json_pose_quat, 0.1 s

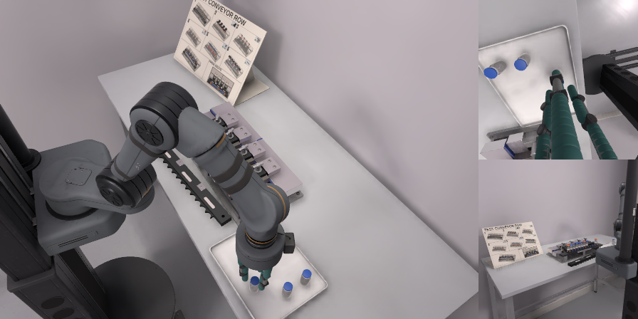R 404 -343 899, 0 0 -100, -79 -61 0, 36. Base. Camera 209 -660 1746, 27 60 -75, 92 -40 1
{"arm": {"position": [0.404, -0.343, 0.899], "rotation": [0.000, 0.898, -0.439, 0.000], "gripper": 0.036}, "base": [0.000, 0.000, 0.000]}

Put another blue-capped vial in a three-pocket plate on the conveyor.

{"arm": {"position": [0.404, -0.343, 0.897]}}
